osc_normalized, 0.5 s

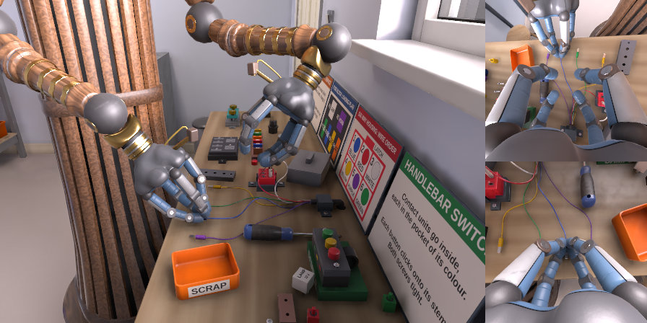R 483 29 852, 39 48 -78, 21 -88 -44, 5, tips 0 -11 181, 10 1 181, 2 14 181, -12 -1 181. L 505 166 968, -14 -60 -78, -97 -9 24, 52, tips 0 36 179, 36 0 179, 0 -36 178, -36 0 179. Base. Camera 1069 -254 1275, -75 51 -43, 57 82 -1

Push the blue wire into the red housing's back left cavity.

[-0.022, -0.030, 0.295, 0.068, -0.033, 0.286, 1.00, 0.000, 0.000, 0.000, 0.000, 0.000, 0.000, -0.010, 0.004, -0.005, -0.009, 0.002, -0.001, -0.040, -0.390, -0.132, -0.469, 0.036, 0.035, 0.47, 0.000, 0.000, 0.000, 0.000, 0.000, 0.000, 0.000, 0.000, 0.000, 0.000, 0.000, 0.000, 0.000, 0.000, 0.000]
